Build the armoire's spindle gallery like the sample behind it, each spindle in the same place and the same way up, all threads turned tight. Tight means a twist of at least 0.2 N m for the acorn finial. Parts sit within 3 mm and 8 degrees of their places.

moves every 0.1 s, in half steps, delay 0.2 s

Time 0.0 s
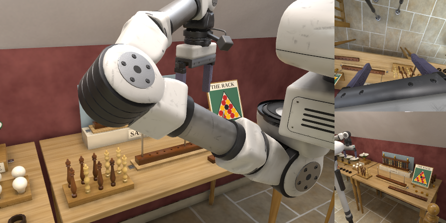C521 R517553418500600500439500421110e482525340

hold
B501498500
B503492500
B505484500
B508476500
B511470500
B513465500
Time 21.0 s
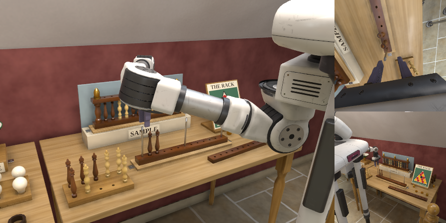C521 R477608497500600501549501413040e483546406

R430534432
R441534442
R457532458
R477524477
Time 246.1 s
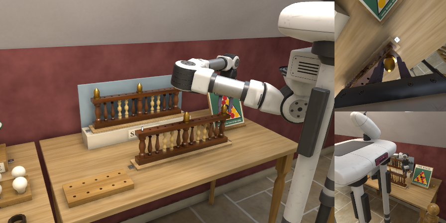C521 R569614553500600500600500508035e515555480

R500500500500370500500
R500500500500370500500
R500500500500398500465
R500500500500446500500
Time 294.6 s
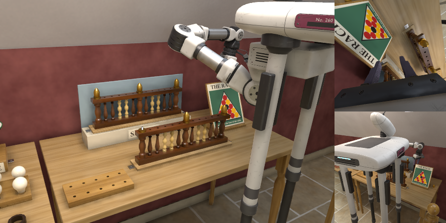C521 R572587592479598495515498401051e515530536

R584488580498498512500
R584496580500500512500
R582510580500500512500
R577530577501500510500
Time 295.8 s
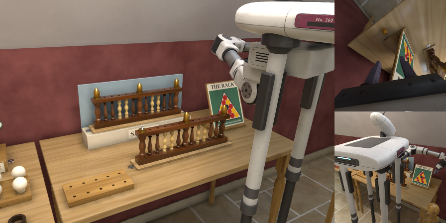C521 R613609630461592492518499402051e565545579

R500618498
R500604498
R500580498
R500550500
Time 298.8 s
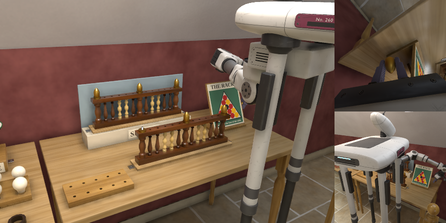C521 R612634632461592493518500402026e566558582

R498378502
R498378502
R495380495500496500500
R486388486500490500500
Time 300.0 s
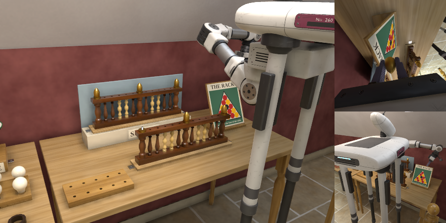C521 R592587611468592477559500419026e544530564

R419514413498442500500e406512417
R419514413498442500500e412506404
R419514413498442500500e421502395
R419514411498442500500e420522388
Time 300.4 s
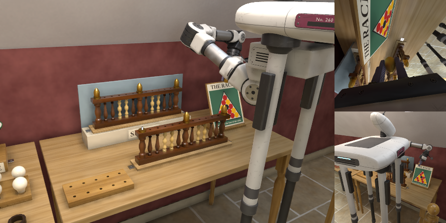C521 R576590593480592466586499448026e525530549

R419514413498442500500e427528383
R419514415498444500500
R420512417498444502500
R420512417500444502500
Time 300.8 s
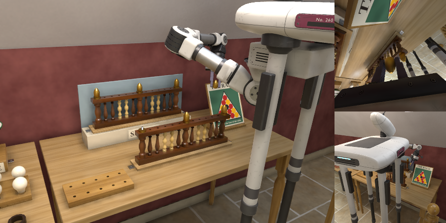C521 R559593576495591460599499486026e509533526

R420512417500444500500
R420512417498444500500
R420512419498444500500
R420514419498444502500
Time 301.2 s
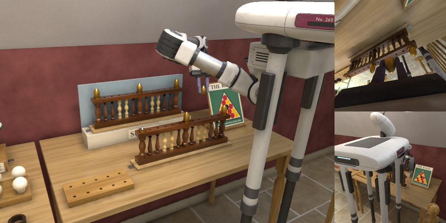C521 R542595559511591461597499525026e502533499

R418514418500444502500
R418512420500444500500
R418512420498444500500
R418514420498444500500
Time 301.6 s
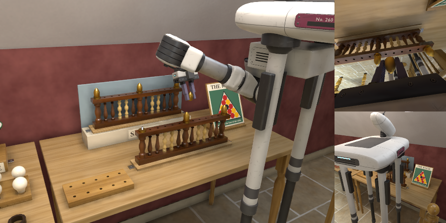C521 R526598543525591467579500561026e504534472

R418514420498444502500
R418514420498444502500
R418512422498444502500
R421512427500448500500
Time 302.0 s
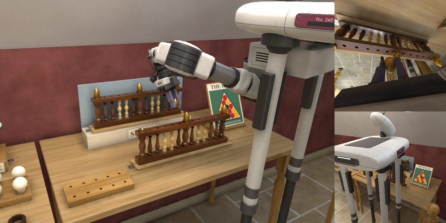C521 R509601527537591480549500587026e511536452

R450508453500466500500
R480504481
hold
hold
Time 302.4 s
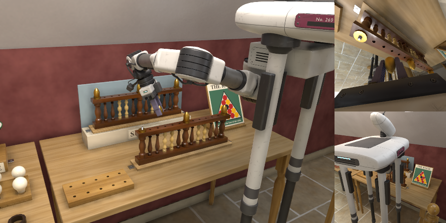C521 R494603513542591493517500599026e518538441

hold
R467506471500480500500
R439516445498460500500
R437526441500458500500
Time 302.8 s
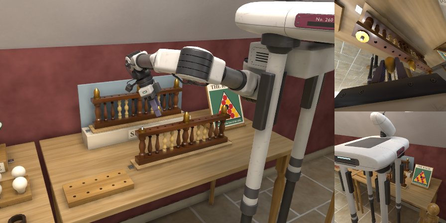C521 R494603513541591493517500599026e518538442

R459530462500474502500
R482522483500488502500
hold
R498500498
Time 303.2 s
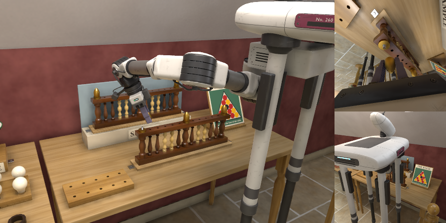C521 R483608504542591503493500600026e520541437

hold
R500498500
R496500499
R486502498
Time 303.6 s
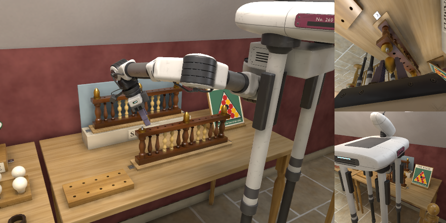C521 R482609503541591503491501600026e520542437

R476504497
R472504496
R478504497
R490506499
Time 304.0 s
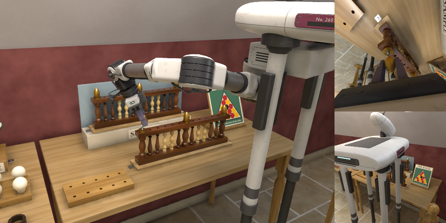C521 R479609502541591503491501600026e519542438

R500508500
R504510501
R504510501
R500508500
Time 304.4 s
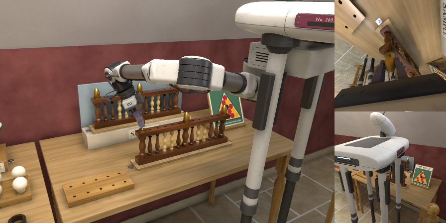C521 R477611502541591503491501600026e518544439

R498506498
R498506500
R498506500
R498504500
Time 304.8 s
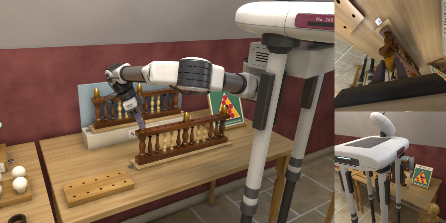C521 R478612502542591503491500600026e518545439

hold
hold
R498502500500500500514
hold
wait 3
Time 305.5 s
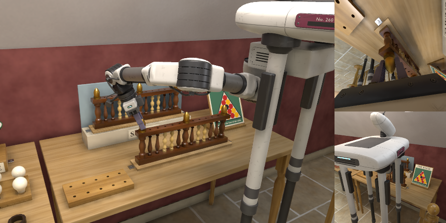C521 R478613502542591503491500600026e517545439

hold
R500498500499500504500
R500500500499500508500
R500500500498500514500
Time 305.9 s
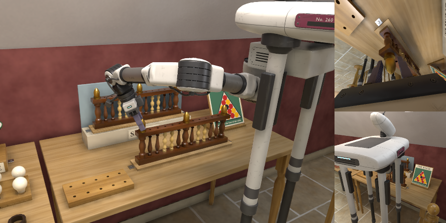C521 R477613502541591503491500600040e517545439

R498500500500500516500
R498500500500500518500
R498500500499498520500
R498500500497500520500e518492484
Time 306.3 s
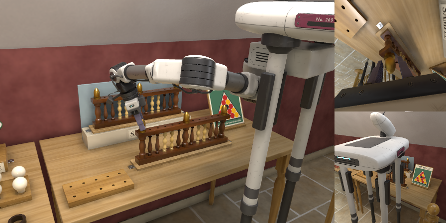C521 R477613502533594503491500600040e520543437

R498498500499500520500
R500500500500500518500e517506480
R498500500500500518500e517508480
R498500500500500518500e514508484
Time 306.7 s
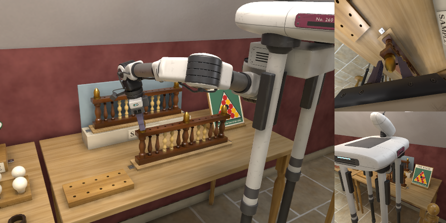C521 R477613502519598502491500600040e523541434

R498498502499500520500
R500498500498500518500
R500500500498500516500
R498500500498472512500e508514487
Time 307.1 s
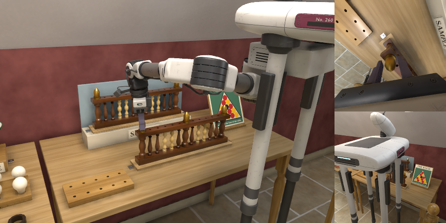C521 R477613502506600501491499600040e527542430

R498500500499428506500e503516490
R500500500500390502500
R500500500500376500500e500500500
R500500500500374500500e498506498
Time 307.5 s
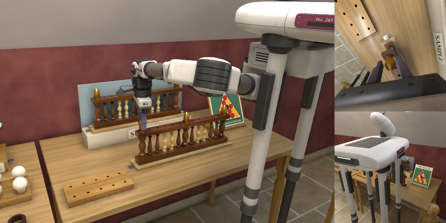C521 R476613502499600500461499592040e528542428

R500502500502374498500
R500500500500374498500
R502500500500374500500
R500498500500402500460e504488503
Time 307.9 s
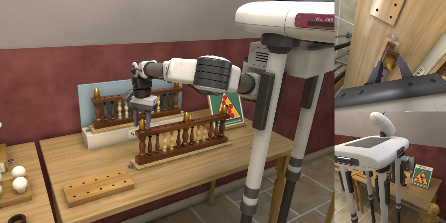C521 R476613502499600501404499529040e529541429

R500500500500448500500
hold
R500500500500498500500
hold
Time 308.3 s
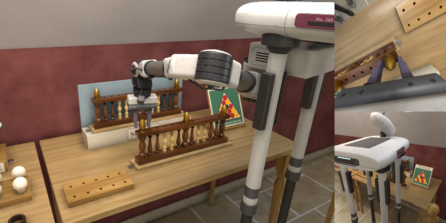C521 R476613502499600500404499474035e529538430

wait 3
R500502500
R500504500500508500500
R500504500500548500500
R500504500500594500500
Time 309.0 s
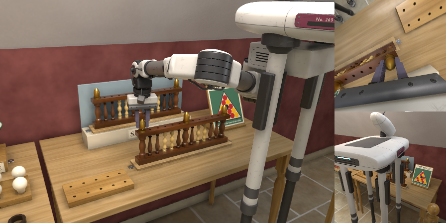C521 R476613502499600500404499474027e529538430

R500504500500620500500
R500504500500626500500e493540489
R500504500500628500500
R500504500500628502500
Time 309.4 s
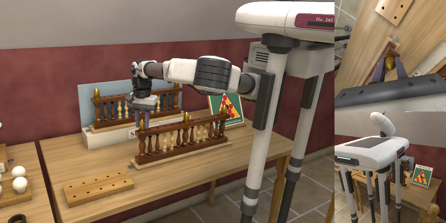C521 R476613502499600501406499535027e529542429

R500504500500628502500
R500504500500628502500
R500504500500628500500e495534495
R500504500500626500500
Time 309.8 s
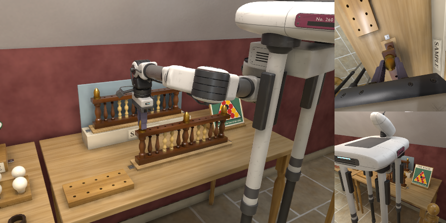C521 R476613502499600500467499595027e528548427

R500504500500626500500
R500504500500628502500
R500504500500628502500
R500504500500628500500
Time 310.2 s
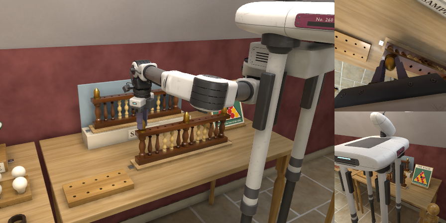C521 R476613502500600501551500586027e527554426

R500504500498626500500
R500504500498628502500
R500504500498628502500e496526499
R500504502500628502500
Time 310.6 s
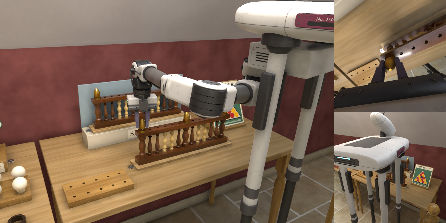C521 R476613502499600501599500516027e526557426

R500504502500626500500
R500504502500628500500
R500504500500628502500
R500504500500628502500
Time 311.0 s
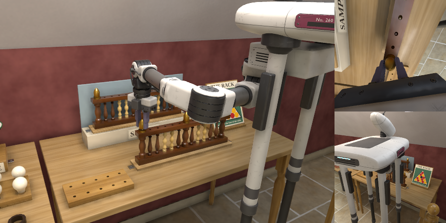C521 R476613502500600500576501435027e526561426

R500504502500626500500
R500504502500626500500
R500504502500628500500
R500504502500620500500
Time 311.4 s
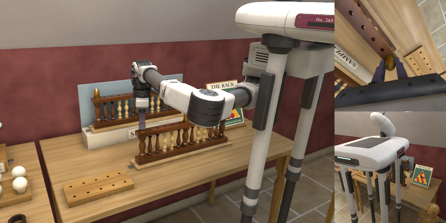C521 R476613502499600500498500400027e525564426

R500504502500580500500
hold
hold
hold
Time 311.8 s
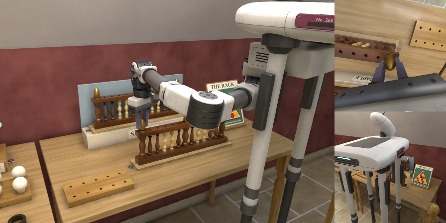C521 R476613502500600500437500423027e525566426

R500504502500502500510
R500504502500502500508
hold
hold
hold
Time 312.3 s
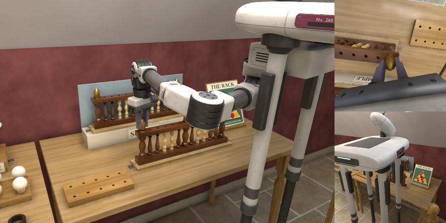C521 R476613502500600500436500423027e525566426

hold
R500498498500472502500e500506500
R500498500500426500500
R500498500500388500500
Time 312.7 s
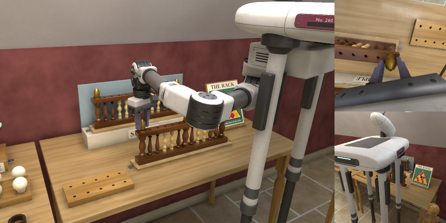C521 R476614502500600500436500423035e525566426

R500498500500374500500
R500498500500370500500
R500500500502370500500
R500500500502370500500
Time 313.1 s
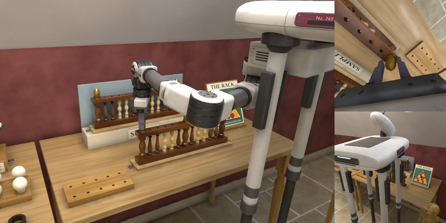C521 R476613502499600500506500400035e525565426

R500500498502370500500
R500500500500372498500
R500500500500372498500
R500500500500372500500
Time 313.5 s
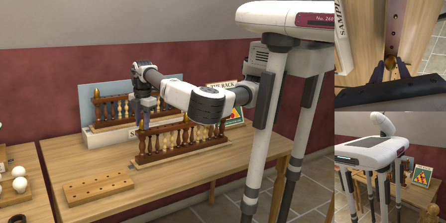C521 R477614502499600500582501443035e526562426

R500500500502370500500
R500500500502370500500
R500500500500370500500
R500500500500372500500
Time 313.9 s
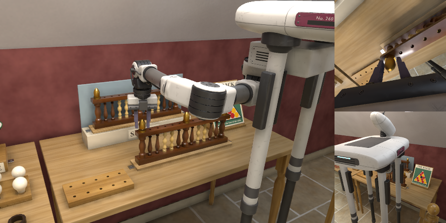C521 R477614502499600501596500529035e526559426

R500500500500372500500
R500500500502370500500
R500500500502370500500
R500500500502370500500
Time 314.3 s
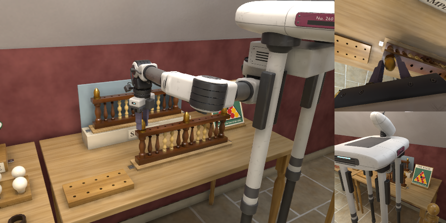C521 R476614502499600500538500593035e526554426

R500500498500372498500
R500500498500372498500
R500500500500372498500
R500500500500398500466
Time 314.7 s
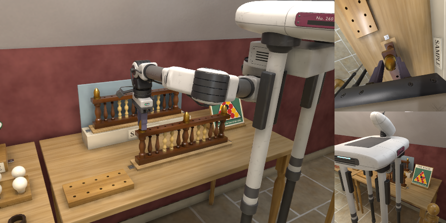C521 R476614502499600500451499587035e527549427

R500500500500444500500
hold
hold
hold
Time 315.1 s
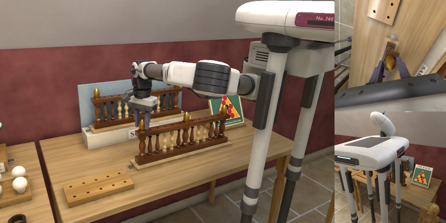C521 R476614502499600500411499546034e528544428

hold
R500500500500528500500
R500500500500574500500
R500500500500612500500
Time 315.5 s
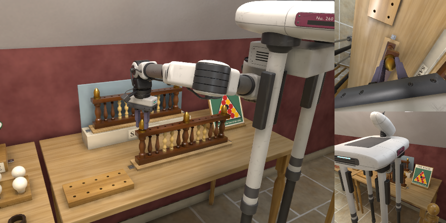C521 R476614502499600500412499547026e528544428

R500500500500626502500
R500500500500630502500e499532492
R500500500500630502500
R500500500500630500500
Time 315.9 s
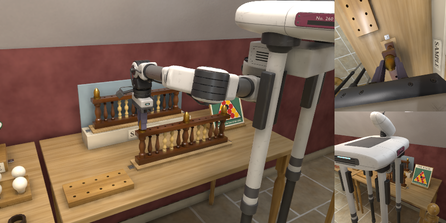C521 R476614502499600500468499595026e527548427

R500500500500628500500
R500500500500628500500
R500500500500630502500
R500500500500630502500e499526496
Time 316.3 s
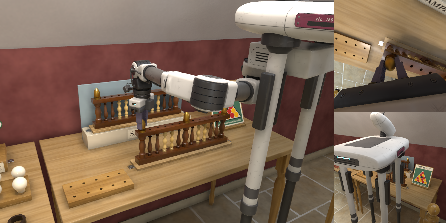C521 R476614502499600501554500584026e527554426

R500500500498630502500
R500500500498628502500
R500500500498630502500
R500500500500630500500
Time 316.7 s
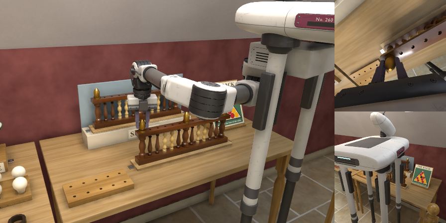C521 R476614502499600500599501510026e526558426

R500500500500630500500
R500500500500628502500e498522500
R500500500500628502500
R500500502500630502500
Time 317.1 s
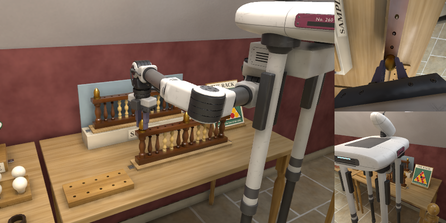C521 R477614502500600501570501429026e526561426

R500500502500630500500
R500500502500630500500
R500500502500630502500
R500500502500602502500
